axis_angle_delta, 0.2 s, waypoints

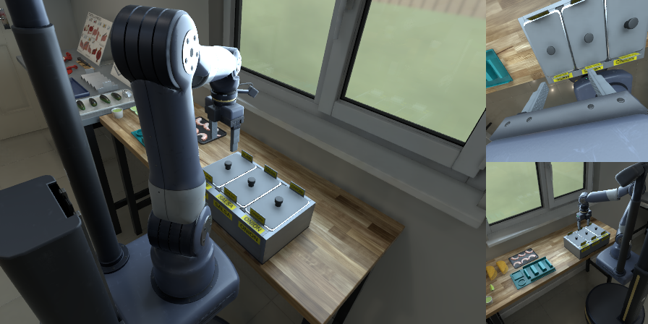R 315 164 1118, 0 -1 -100, 0 -100 1, 80. Base. Camera -154 -382 1565, 58 57 -59, 73 -68 6

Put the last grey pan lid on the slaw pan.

done
